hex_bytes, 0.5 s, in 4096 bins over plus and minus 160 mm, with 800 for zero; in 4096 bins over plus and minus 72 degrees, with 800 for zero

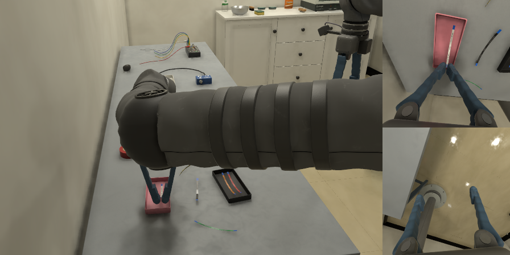R 424 369 954, 0 100 0, 71 0 71, 124. L -85 517 680, 2 98 -21, 100 0 8, 3. Camera 1353, -1 44 90, 100 3 0

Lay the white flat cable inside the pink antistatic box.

8008018008008008000008047F580D800800800DB4
